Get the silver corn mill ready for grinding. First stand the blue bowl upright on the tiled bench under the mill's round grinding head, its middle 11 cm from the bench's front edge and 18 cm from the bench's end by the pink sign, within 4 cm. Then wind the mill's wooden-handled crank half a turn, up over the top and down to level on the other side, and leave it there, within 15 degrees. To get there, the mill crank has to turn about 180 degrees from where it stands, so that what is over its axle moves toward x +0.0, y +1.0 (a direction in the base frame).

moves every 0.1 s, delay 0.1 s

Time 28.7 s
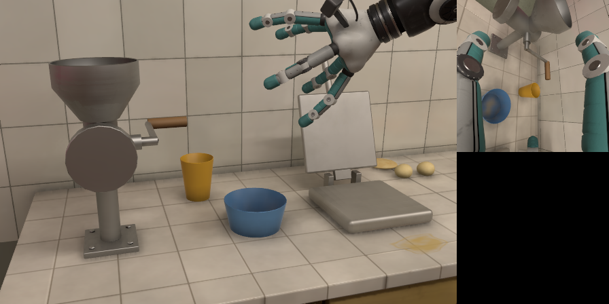C517 R524519436418546534534491594158t500410647i585472647m553573647r447573647l415472647e592419345

hold
R499505501498501499500t500504500i496501500m498497500r502497500l504501500
R498512503495502498500t500507500i493502500m496494500r504494500l507502500
R497520505492503497500t500510500i491503500m494492500r506492500l509503500
R496526506490505495500t500510500i491503500m494492500r506492500l509503500
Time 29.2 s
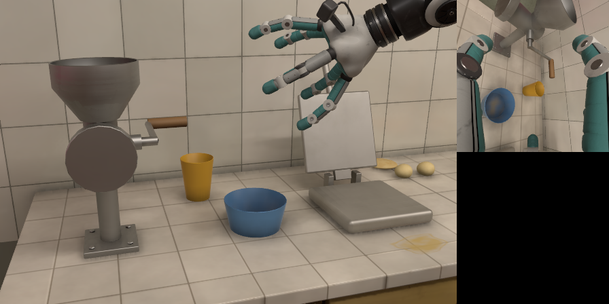C517 R523523437420549533536495593152t500416647i580474647m549568647r451568647l420474647e591419347

R495529507489507494500t500508500i490503500m494492500r506492500l510503500
R496531506488508494500t500506500i490503500m494492500r506492500l510503500
R496531506487509495500t500505500i490504500m494491500r506491500l510504500
R496530507487509495500t500506500i490504500m494491500r506491500l510504500
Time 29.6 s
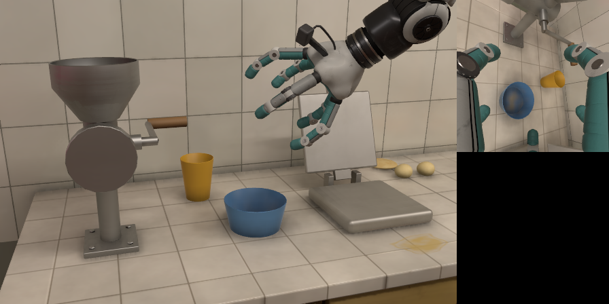C517 R522537440428562532546508589128t500426647i568478647m542558647r458558647l432478647e588420357

R496529507487510496500t500507500i490504500m494491500r506491500l510504500
R496529506488511496500t500507500i490503500m493491500r507491500l510503500
R496529505488511496500t500508500i489503500m493491500r507491500l511503500
R496530505488511497500t500508500i489503500m493491500r507491500l511503500
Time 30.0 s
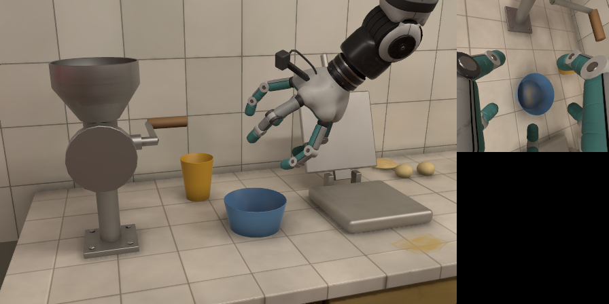C517 R520551443437572529560521577105t500435647i556482647m534547647r466547647l444482647e583423368

R496530506488511498500t500509500i489504500m493491500r507491500l511504500
R496530506488511499500t500508500i489504500m493491500r507491500l511504500
R496530506489510499500t500509500i490503500m494491500r506491500l510503500
R496529505490509499500t500510500i494502500m497495500r503495500l506502500
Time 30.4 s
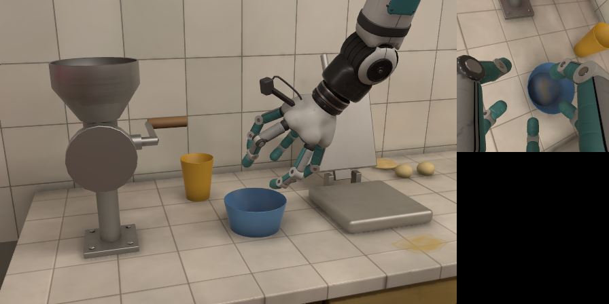C517 R518565446443579525572533561080t500445647i543486647m526536647r474536647l457486647e576429379

R495526504492508499500t500511500i496501500m498497500r502497500l504501500
R494521504494506500500
R496513502496504500500t500506500
R499505500t500503499i497501499m498497499r502497499l503501499
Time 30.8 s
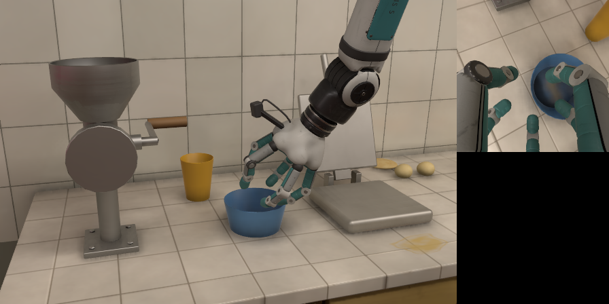C517 R516576448446582521578539549066t500457647i538488647m524532647r476532647l462488647e571435388

R500500499t500506498i492502497m495493497r505493497l508502497
Rt500502500i500500499m500500499r500500499l500500499
Ri502499501m501502501r499502501l498499501
hold
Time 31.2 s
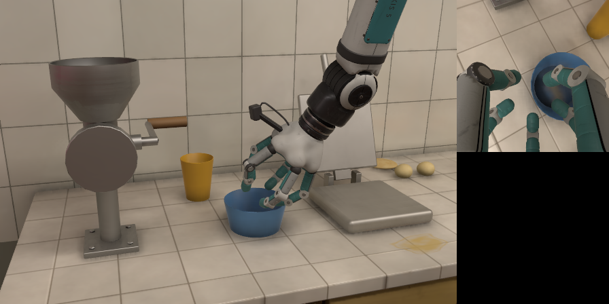C517 R516577448447582521579539548057t500462646i534489645m521529645r479529645l466489645e570436390

hold
R501498499i501500500l499500500
hold
hold
R500501499t500501500i499500500m499499500r501499500l501500500
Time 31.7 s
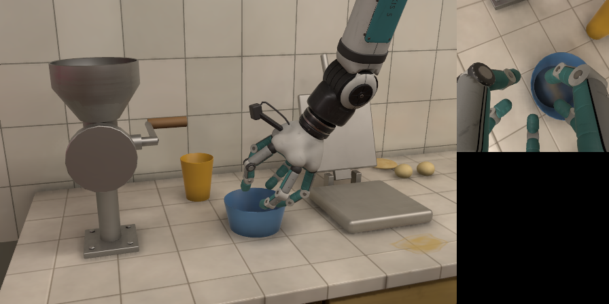C517 R516576448447582521579539548062t500461647i537488647m523531647r477531647l463488647e570436389

R500510500t500504500i496501500m497496500r503496500l504501500
R500521501t500506500i495502500m497495500r503495500l505502500
R500529503t500506500i495502500m497495500r503495500l505502500
R500530504t500506500i495502500m497495500r503495500l505502500
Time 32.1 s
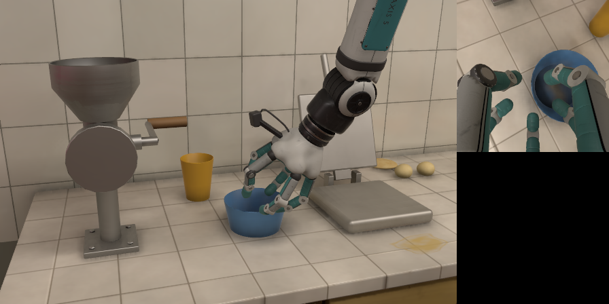C517 R516581448447582521579539548054t500465647i534489647m521528647r479528647l466489647e569439393

R500525504t500505500i495502500m496495500r504495500l505502500
R500518503t500505500i495502500m496495500r504495500l505502500
R501509501t500505500i495502500m496495500r504495500l505502500
Rt500505500i495501500m496495500r504495500l505501500
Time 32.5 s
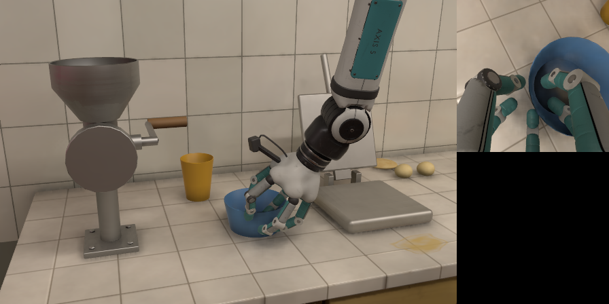C517 R516593450447582521579539548041t500472647i528491647m517523647r483523647l472491647e566447401

Rt500505500i495501500m496495500r504495500l505501500
Rt500505500i495501500m496495500r504495500l505501500
Rt500505500i495502500m496495500r504495500l505502500
Rt500506500i495502500m496495499r504494499l505502500
